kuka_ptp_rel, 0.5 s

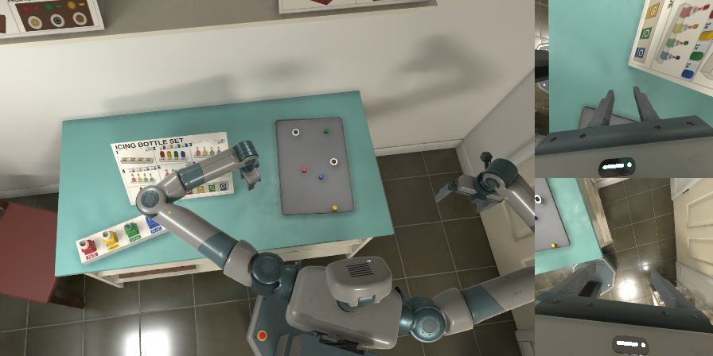R joints 115 58 -86 116 -66 107 -118, 481 -319 320, 0 0 -100, 0 -100 0, 128. L joints 78 77 -74 128 -89 95 7, 435 413 114, -1 0 -100, 69 72 -1, 45. Torso joints 647. Base. Camera -121 212 1659, 36 8 -93, 27 -96 2

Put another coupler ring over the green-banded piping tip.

R: PTP_REL {A1 0.09, A2 0.02, A3 0.05, A4 0.08, A5 0.09, A6 0.05, A7 0.09}
L: PTP_REL {A1 1.42, A2 -18.67, A3 -2.11, A4 -20.11, A5 -4.04, A6 0.95, A7 15.73}
